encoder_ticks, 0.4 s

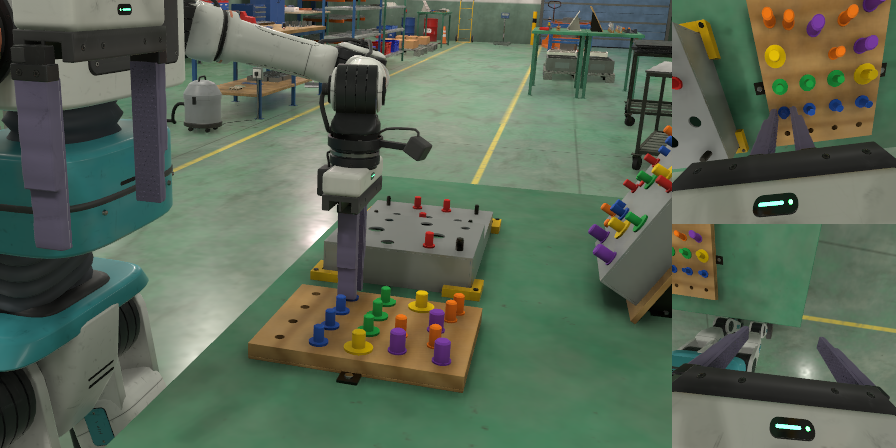R joints 120 78 -90 132 115 -107 58, 289 -309 244, 0 0 -100, 0 -100 0, 128. L joints 74 34 -84 114 -104 92 -101, 386 106 39, 0 0 -100, 0 -100 0, 23. Torso joints 390. Base. Camera 618 -824 413, -25 92 -29, 96 27 3
3417,2936,1022,3551,3359,829,2707,128,2885,2430,1090,3341,865,3100,898,23,390,0,0,2048

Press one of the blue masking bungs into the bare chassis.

3417,2936,1022,3551,3359,830,2707,128,2883,2430,1090,3339,864,3098,896,0,390,0,0,2048
